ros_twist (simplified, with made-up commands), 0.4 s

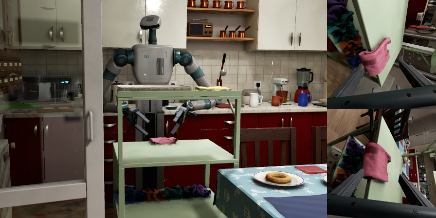R 370 -93 881, 69 57 -45, 55 -1 83, 104. L 369 95 881, 70 -56 -45, 55 2 84, 104. Base. Camera 2793 -467 1301, -97 20 -12, 20 98 1

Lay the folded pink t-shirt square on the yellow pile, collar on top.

right_twist: {linear: {x: -0.039, y: -0.006, z: -0.054}, angular: {x: -0.09, y: -0.58, z: -0.15}}
right_gripper: {position: 0.104}
left_twist: {linear: {x: -0.039, y: 0.003, z: -0.053}, angular: {x: 0.09, y: -0.58, z: 0.14}}
left_gripper: {position: 0.104}
cmd_vel: {linear: {x: 0.000, y: 0.000}, angular: {z: 0.000}}
